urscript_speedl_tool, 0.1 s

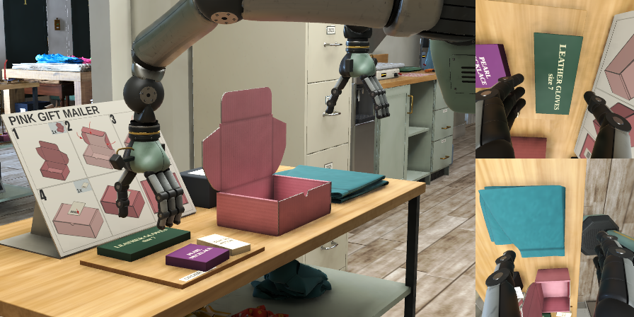R 304 215 1910, 0 100 1, 83 0 -56, 126, tips 0 -75 145, 23 74 147, 0 74 147, -23 74 147. L -180 359 1401, -1 100 1, -83 -1 56, 98, tips 0 58 145, 23 -57 147, 0 -57 147, -23 -57 147. Camera 433, 0 18 98, 100 0 0

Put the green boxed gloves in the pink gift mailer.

speedl(in_tool([0.000, 0.000, 0.000, 0.00, 0.00, 0.00]), a=5) # right
rq_move(0) # right
set_thumb([0.000, 0.000, 0.000]) # right
set_index([0.000, 0.000, 0.000]) # right
set_middle([0.000, 0.000, 0.000]) # right
set_ring([0.000, 0.000, 0.000]) # right
speedl(in_tool([0.002, -0.002, 0.032, 0.00, 0.00, 0.00]), a=5) # left
rq_move(56) # left
set_thumb([0.000, 0.000, 0.000]) # left
set_index([0.000, 0.000, 0.000]) # left
set_middle([0.000, 0.000, 0.000]) # left
set_ring([0.000, 0.000, 0.000]) # left
